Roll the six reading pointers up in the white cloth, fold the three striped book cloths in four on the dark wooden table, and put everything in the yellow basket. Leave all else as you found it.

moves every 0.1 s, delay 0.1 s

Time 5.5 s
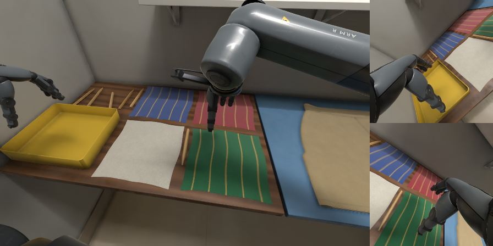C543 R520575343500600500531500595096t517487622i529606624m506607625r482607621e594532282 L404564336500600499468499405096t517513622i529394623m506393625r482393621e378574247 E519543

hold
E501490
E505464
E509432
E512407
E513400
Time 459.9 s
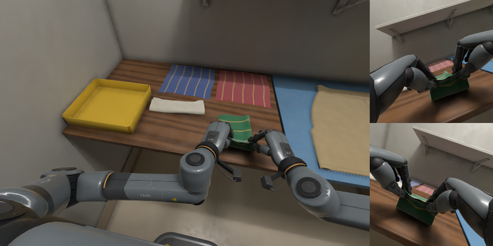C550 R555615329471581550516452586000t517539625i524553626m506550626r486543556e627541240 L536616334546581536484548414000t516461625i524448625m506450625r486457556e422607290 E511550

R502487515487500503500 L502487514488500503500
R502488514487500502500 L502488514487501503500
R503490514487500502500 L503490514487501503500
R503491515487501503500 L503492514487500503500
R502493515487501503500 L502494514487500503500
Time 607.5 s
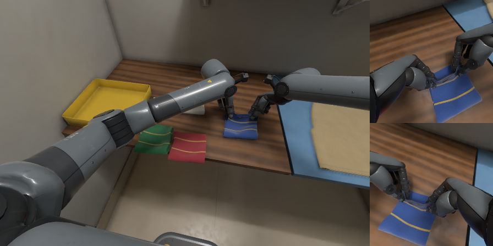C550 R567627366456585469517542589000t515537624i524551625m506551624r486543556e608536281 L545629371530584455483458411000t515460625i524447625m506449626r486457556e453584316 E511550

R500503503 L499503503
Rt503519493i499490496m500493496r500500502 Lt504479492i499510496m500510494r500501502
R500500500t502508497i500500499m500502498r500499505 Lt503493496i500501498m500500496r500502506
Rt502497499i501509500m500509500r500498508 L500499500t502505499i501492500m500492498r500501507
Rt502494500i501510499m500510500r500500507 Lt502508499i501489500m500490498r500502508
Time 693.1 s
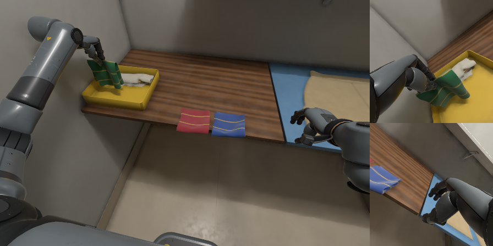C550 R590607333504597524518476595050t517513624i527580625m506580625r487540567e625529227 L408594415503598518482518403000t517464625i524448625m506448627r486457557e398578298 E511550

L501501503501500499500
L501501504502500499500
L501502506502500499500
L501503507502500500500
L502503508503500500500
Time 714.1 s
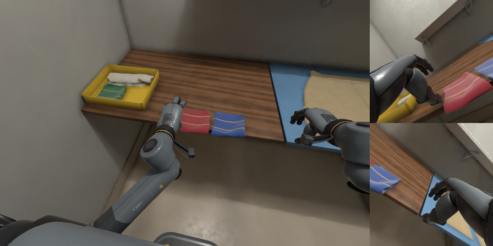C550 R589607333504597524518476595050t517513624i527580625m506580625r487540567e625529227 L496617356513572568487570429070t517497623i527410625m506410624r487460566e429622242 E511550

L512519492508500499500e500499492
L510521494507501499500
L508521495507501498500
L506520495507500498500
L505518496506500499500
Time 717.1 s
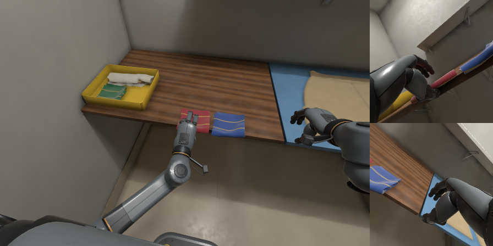C550 R589607333504597524518476595050t517513624i527580625m506580625r487540567e625529227 L508633358515553583490585447042t517481623i526422625m506421624r487460565e429622249 E511550

L499499498i500505500m500505500r500500501
Lt500497500i500505500m500505500
L500500498t500496500i500505500m500505500
Lt500495500i500505500m500505500
L500500498i500505500m500505500
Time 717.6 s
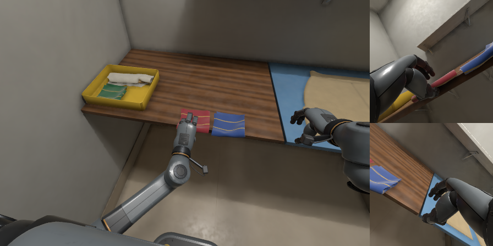C550 R589607333504597524518476595050t517513624i527580625m506580625r487540567e625529227 L508633357515553583490585448032t517478624i526430625m506429625r487460567e429622249 E511550

Lt500496500i500505500m500505500
L499500498t500496500i500504500m500505500
Lt499496500i500505500m500505500
L500500498t499495500m500505500
L500500498t500495500i500505500m500505500
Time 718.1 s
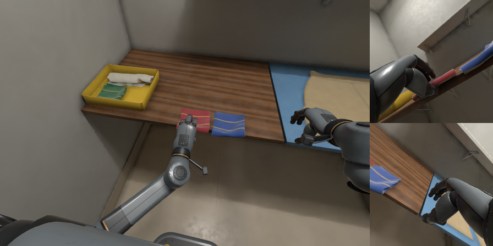C550 R589607333504597524518476595050t517513624i527580625m506580625r487540567e625529227 L507633356515553583490584447019t517472624i525437625m506436625r487460567e428622248 E511550

Lt500495500i500504500m500505500
L499500499t500495500i500505500m500505500
L499501498t500495500i500505500m500505500
Lt500495500i500505500m500505500
Lt500494500i499505500m500505500
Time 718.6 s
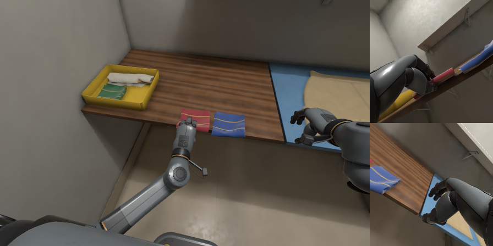C550 R589607333504597524518476595050t517513624i527580625m506580625r487540567e625529227 L507633355515553583490585447005t517465624i524443625m506444625r487460567e428622247 E511550

Lt500494500i499506500m500506500
Lt500493499i499507499m500506499
Lt501492498i500506498m500504498
Lt502482494i499511496m500508495r500500498
Lt503475491i499514495m500512494r500500497
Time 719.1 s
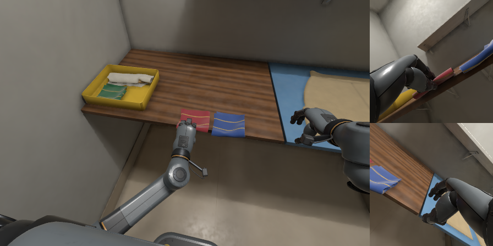C550 R589607333504597524518476595050t517513624i527580625m506580625r487540567e625529227 L507633355515553583490585447001t516464625i524446626m506447626r487460567e428622247 E511550

Lt503472490i499514495m500513494
Lr500500497
Lm500513493r500500497
hold
Lr500500497
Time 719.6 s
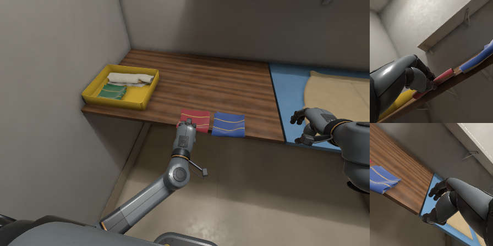C550 R589607333504597524518476595050t517513624i527580625m506580625r487540567e625529227 L507633355515553583490585448000t516464625i524447626m506447626r487460563e428622247 E511550

L500498500
L500496501499500500500r500500497
L500495501498500500500r500499497
L500495502497500500500
L500494502497500500500
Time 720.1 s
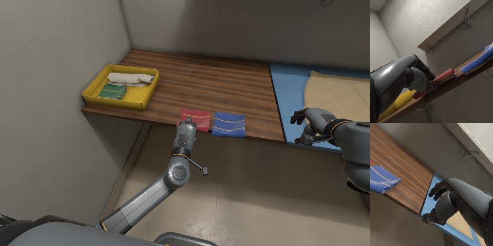C550 R589607333504597524518476595050t517513624i527580625m506580625r487540567e625529227 L507631355515555582490583446000t516464625i524447626m506447626r487459558e429622246 E511550

L500492502496500501500r500499499
L500491503495500501500e514502489
L500490504495500501500r500498499e515502491
L500489504495500501500e512502495
L499488505494500501500e510502500
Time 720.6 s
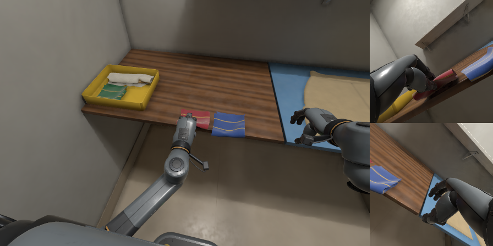C550 R589607333504597524518476595050t517513624i527580625m506580625r487540567e625529227 L507628357515561578489579440000t516464625i524447626m506447626r486458556e434623243 E511550

L500486505493500501500e510502503
L500485506493500501500e506501509
L501484506493500501500e499500519
L501483507492500502500e494499527
L501483509491501502500e494498532
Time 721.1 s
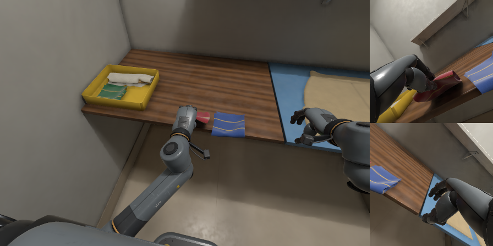C550 R589607333504597524518476595050t517513624i527580625m506580625r487540567e625529227 L507621360514571569488571430000t516464625i524447626m506447626r486457556e437623247 E511550

L500483509491501502500e498498530
L499482509491500502500e504498526
L499481510491500502500
L499482510492500501500e506495528
L499483510492500501500e499492532
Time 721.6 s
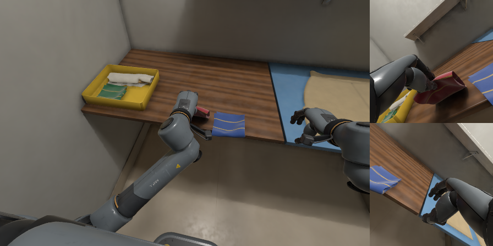C550 R589607333504597524518476595050t517513624i527580625m506580625r487540567e625529227 L507611365511582557485558420000t516464625i524447626m506447626r486457556e438622262 E511550

L497483511491500502500e501491532
L497483511492501502500e506492527
L497485509493501501500
L494484510494500501500
L491484511496500501500
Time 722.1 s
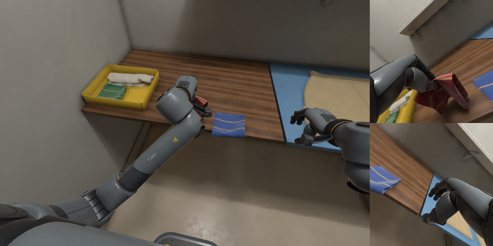C550 R589607333504597524518476595050t517513624i527580625m506580625r487540567e625529227 L505603370509589544483545412000t516464625i524447626m506447626r486457556e440618277 E511550

L487484512497500501500
L484484512497500501500
L483484513497500501500
L481484513496500501500
L479485514496500501500
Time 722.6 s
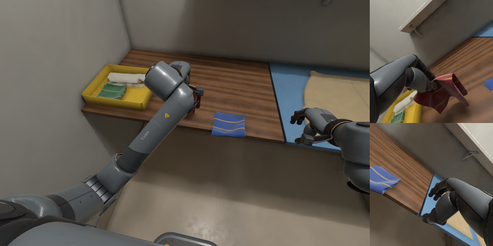C550 R589607333504597524518476595050t517513624i527580625m506580625r487540567e625529227 L498594377507592537483538409000t516464625i524447626m506447626r486457556e441614286 E511550

L478487514497500501500
L477488514497500501500
L478490514497500501500
L479492514497500500500
L479495514497500500500
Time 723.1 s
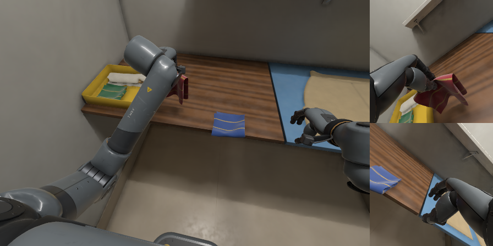C550 R590607333504597524518476595050t517513624i527580625m506580625r487540567e625529227 L486588384506595531482531407000t516464625i524447626m506447626r486457556e439609293 E511550

L479497514498500501500
L478499514
L478499514
L478499514
L477498514
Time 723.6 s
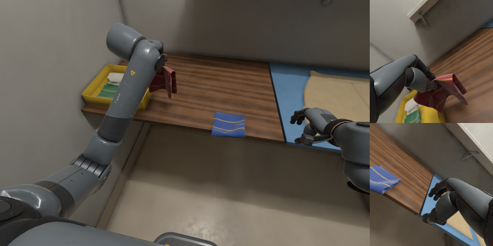C550 R589607333504597524518476595050t517513624i527580625m506580625r487540567e625529227 L474586392505596527482528406000t516464625i524447626m506447626r486457556e435606297 E511550

L476499515
L476499515
L476499514499499500500
L477500514
L478500515500500500500
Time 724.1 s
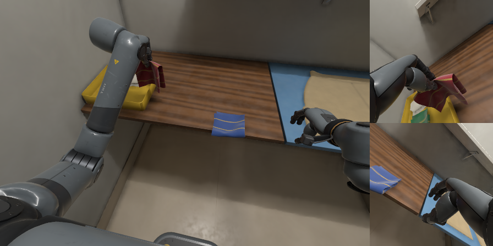C550 R590607333504597524518476595050t517513624i527580625m506580625r487540567e625529227 L461586400505596527482527405000t516464625i524447626m506447626r486457556e430603299 E511550

L479499515
L480499514
L481501514
L484503514501500500500
L485505513502500500500
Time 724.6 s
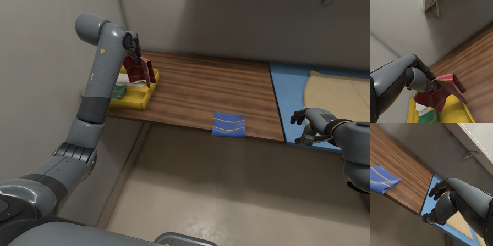C550 R590607333504597524518476595050t517513624i527580625m506580625r487540567e625529227 L450586408505596526482527405000t516464625i524447626m506447626r486457556e427599302 E511550

L486507512503500500500
L488510511
L489511510502500500500
L491511509502499499500
L492511508502499499500
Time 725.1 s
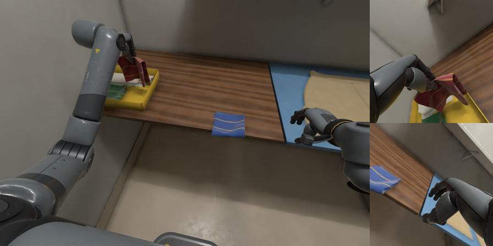C550 R590607333504597524518476595050t517513624i527580625m506580625r487540567e625529227 L443590414506595529482530406000t516464625i524447626m506447626r486457556e425598302 E511550

L493509508502500500500
L494508507
L495507505501500500500
L496506504
L497505503501500500500
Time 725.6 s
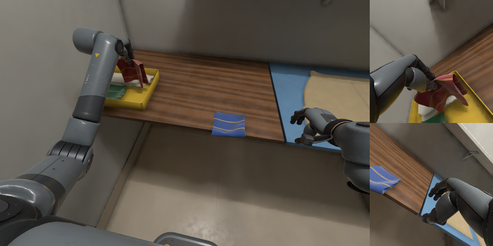C550 R590607333504597524518476595050t517513624i527580625m506580625r487540567e625529227 L439595418506595532482532407000t516464625i524447626m506447626r486457556e425598301 E511550

L498503503
hold
hold
hold
hold
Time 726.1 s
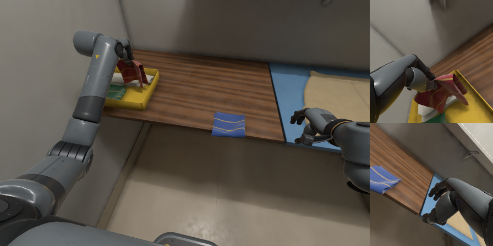C550 R590607333504597524518476595050t517513624i527580625m506580625r487540567e625529227 L438597419506594533482533407000t516464625i524447626m506447626r486457556e425598301 E511550

hold
hold
hold
hold
L500500500
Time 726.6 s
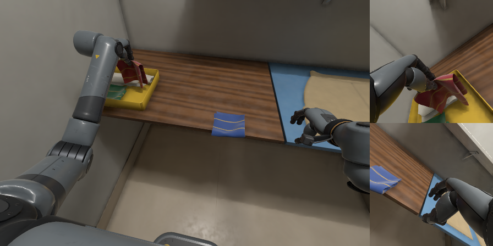C550 R589607333504597524518476595050t517513624i527580625m506580625r487540567e625529227 L438597419506594533482533407000t516464625i524447626m506447626r486457556e425598301 E511550

hold
hold
L500500501
L500500502
L501501503501500500500
L501501505
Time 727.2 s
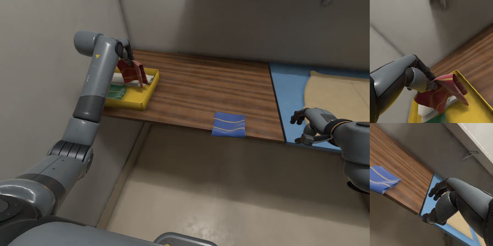C550 R589607333504597524518476595050t517513624i527580625m506580625r487540567e625529227 L438597420506594533482533407000t516464625i524447626m506447626r486457556e425598302 E511550

L501502506501500499500
L502502507502500499500
L502504507502500500500
L502505508503500500500
L501506508
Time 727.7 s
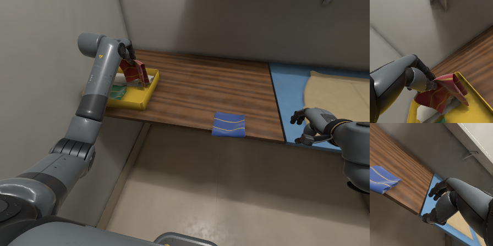C550 R589607333504597524518476595050t517513624i527580625m506580625r487540567e625529227 L439599424507593536482536408000t516464625i524447626m506447626r486457556e426597303 E511550

L501507507503499499500
L501509506
L501511505502500500500
L501510503
L500510500
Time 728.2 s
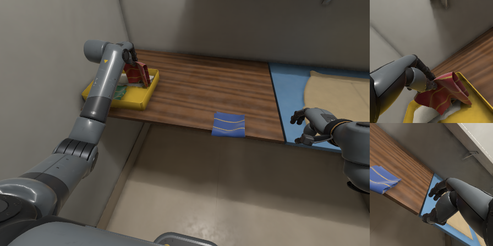C550 R589607333504597524518476595050t517513624i527580625m506580625r487540567e625529227 L440603427507592539483540410000t516464625i524447626m506447626r486457556e428598303 E511550

L499508495
L498507490499500500500
L497504488498500500500
L497503489497500500500
L497502489
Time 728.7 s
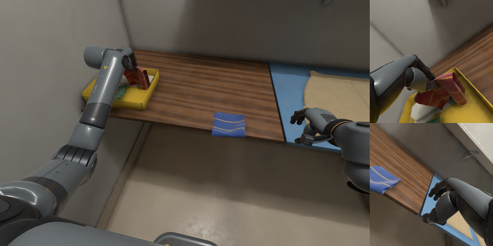C550 R590607333504597524518476595050t517513624i527580625m506580625r487540567e625529227 L439607423507592538483539409000t516464625i524447626m506447626r486457556e427601300 E511550

L498502489498500501500
L498502489497500501500
L498502489
L497503489497500500500
L498503489497500500500
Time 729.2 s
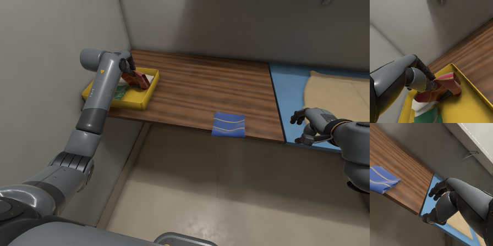C550 R589607333504597524518476595050t517513624i527580625m506580625r487540567e625529227 L438609417507594534483535408000t516464625i524447626m506447626r486457556e425603296 E511550

L498503490497500501500
L498505490497500501500
L499503491497500501500
L498504492497500500500
L498504493497501500500
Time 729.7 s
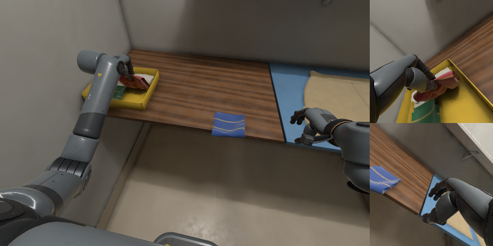C550 R589607333504597524518476595050t517513624i527580625m506580625r487540567e625529227 L437610412505596529483529406000t516464625i524447626m506447626r486457556e424605293 E511550

L499503493
L499502495499500501500
L499502496
L500502497499500500500
L500502498
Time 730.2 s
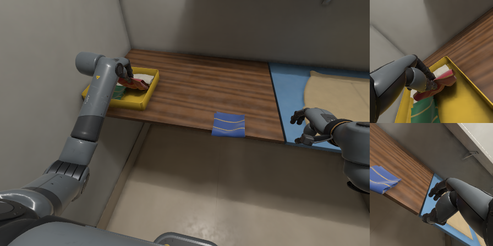C550 R589607333504597524518476595050t517513624i527580625m506580625r487540567e625529227 L436612409505596526482527405000t516464625i524447626m506447626r486457556e422606291 E511550

L499501499499500500500
hold
hold
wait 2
L500500498
L499500497
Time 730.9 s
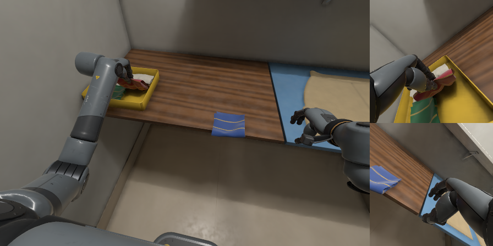C550 R589607333504597524518476595050t517513624i527580625m506580625r487540567e625529227 L436613408505597525482526405000t516464625i524447626m506447626r486457556e422606291 E511550

L497500495
L496499493499500500500
L496500491
L496501491499500501500
L496502491498500501500
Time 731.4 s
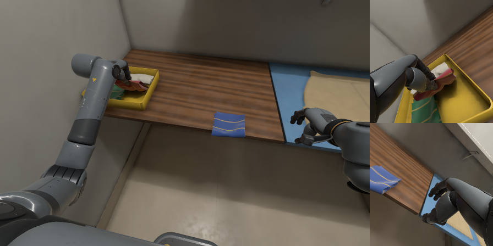C550 R589607333504597524518476595050t517513624i527580625m506580625r487540567e625529227 L434613405505597524482525405000t516464625i524447626m506447626r486457556e421607289 E511550

L496501492498500501500
L497503492497500501500
L497505493496500500500
L498506494496500500500
L498507494496500501500
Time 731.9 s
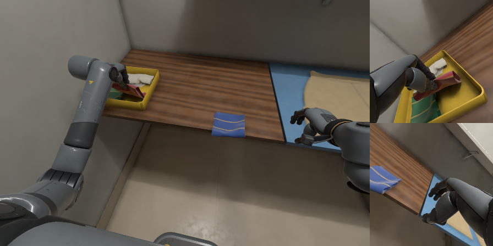C550 R589607333504597524518476595050t517513624i527580625m506580625r487540567e625529227 L433615400504598519482520404000t516464625i524447626m506447626r486457556e420608287 E511550

L499507495496500501500
L499506495496500501500
L499506495496500501500
L499506496496500501500
L499507496496500501500
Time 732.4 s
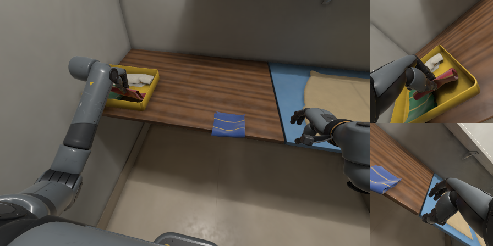C550 R589607333504597524518476595050t517513624i527580625m506580625r487540567e625529227 L432619397502599511482511402000t516464625i524447626m506447626r486457556e419608286 E511550

L500506497496500500500
L500506497497500500500
L500504498497500501500
L500504498
L501502499499500500500
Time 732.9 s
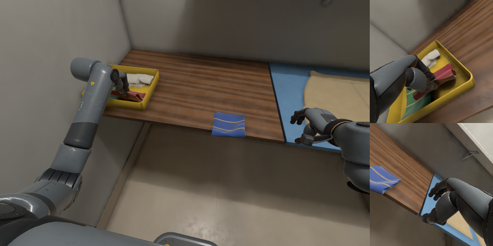C550 R590607333504597524518476595050t517513624i527580625m506580625r487540567e625529227 L432621396501600506482506402000t516464625i524447626m506447626r486457556e419608286 E511550

hold
hold
hold
L500503499497501501500
L499507498494501501500
L499508497494500501500
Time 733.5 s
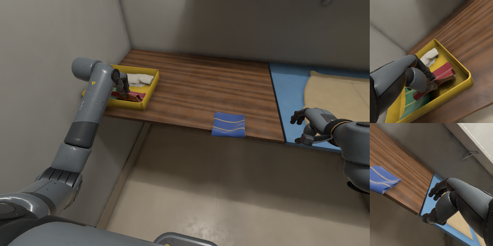C550 R590607333504597524518476595050t517513624i527580625m506580625r487540567e625529227 L432623395500600502481502402000t516464625i524447626m506447626r486457556e419607287 E511550

L499506497495500501500
L500503498496500501500t502479493i499509497m500508495r500501503
L500500499t501487496i500505498m500504497r500501505
L500498499499500500500t501499498i500495499m500495498r500502508
L500497500t501495498i500498500m500500498
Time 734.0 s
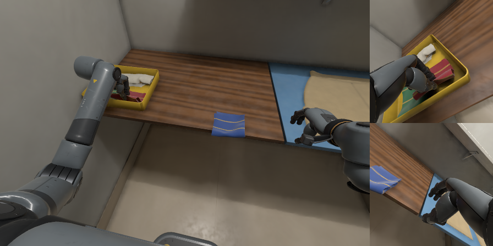C550 R589607333504597524518476595050t517513624i527580625m506580625r487540567e625529227 L431625393499600495481495402001t516463625i524446626m506446625r487458561e419606289 E511550

L500494500t501501498i501494498m500495499r500501505
L500493500t500500499i500497498m500498500r500501503
L500491500501500500500t500507499i501492497m500492500
L500489501502500500500t500504500i500497500m500497500
L501488503t500508500i501493501m500493500
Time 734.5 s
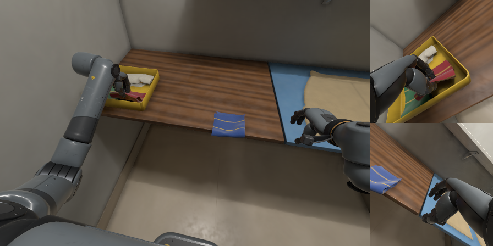C550 R589607333504597524518476595050t517513624i527580625m506580625r487540567e625529227 L431621394499600496481496402009t517465623i525439623m506440624r487460566e418605290 E511550

L501489506t500508500i501494501m500493500
L502492510501500500500
L503497514502500499500
L503503515502500499500
L503509514502500500500t500501501
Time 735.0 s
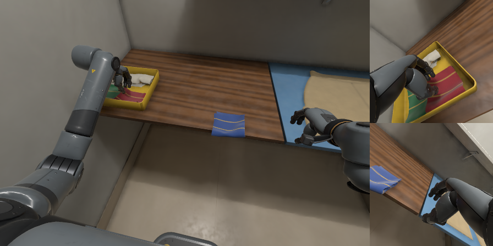C550 R589607333504597524518476595050t517513624i527580625m506580625r487540567e625529227 L432617399500600498481498402025t517474623i525432624m506432624r487460566e419603294 E511550

L502514510
L502515506
L501510502
hold
hold
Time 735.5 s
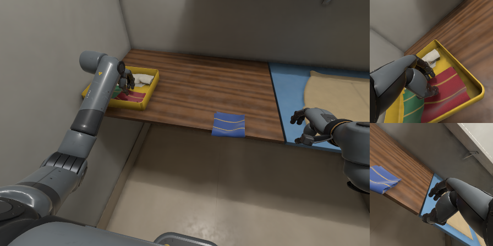C550 R589607333504597524518476595050t517513624i527580625m506580625r487540567e625529227 L433623403499600500481499402026t517475624i525432624m506432624r487460566e421602295 E511550

hold
L500502500
L501505500
L502508499500500499500
L502509499
L502510499
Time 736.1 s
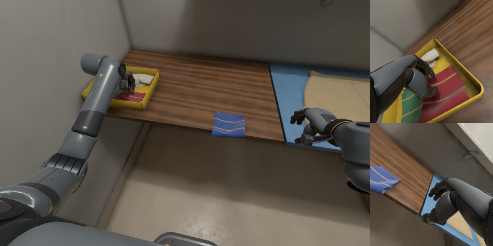C550 R590607333504597524518476595050t517513624i527580625m506580625r487540567e625529227 L434625403500600500481500402026t517475624i525432624m506432624r487460566e421603294 E511550

L503510499
L502509499
L502506499
L501503499
L500501500
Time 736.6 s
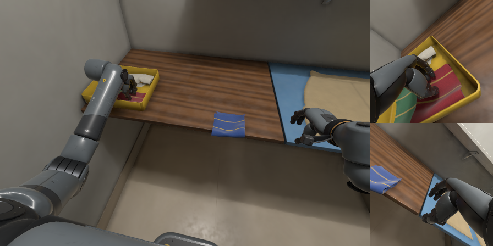C550 R589607333504597524518476595050t517513624i527580625m506580625r487540567e625529227 L435630402500600500481500402026t517475624i525432624m506432624r487460566e422605293 E511550

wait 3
L500500500
L500501500
L500502500
L500502500
L500502500
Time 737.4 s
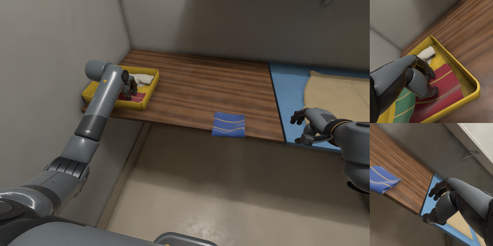C550 R589607333504597524518476595050t517513624i527580625m506580625r487540567e625529227 L435631402500600500481500402026t517475624i525432624m506432624r487460566e422605293 E511550

L500502500
L500502500
L500502500
L500502499
L500502499
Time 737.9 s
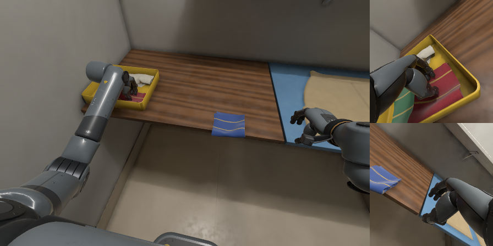C550 R589607333504597524518476595050t517513624i527580625m506580625r487540567e625529227 L435632402500600500481500402026t517475624i525432624m506432624r487460566e422605293 E511550

hold
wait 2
L500502501
hold
L501502502i500500501m500500501
L501502504
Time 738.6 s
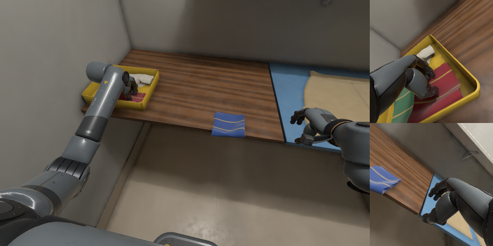C550 R589607333504597524518476595050t517513624i527580625m506580625r487540567e625529227 L435632403500600500481500402026t517475624i525432624m506432624r487460566e423605293 E511550

L501502505
L502502506t500499499i500499500
L502502506m500498500
L502502506i500498500
L502502506
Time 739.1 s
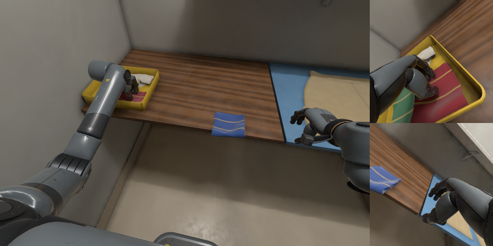C550 R589607333504597524518476595050t517513624i527580625m506580625r487540567e625529227 L436632405500600500481500402025t517474623i525433625m506433625r487460566e424604295 E511550

L502502506t500500501
L502502506
L502502506
L502502506500500500500
L502502506i500498501
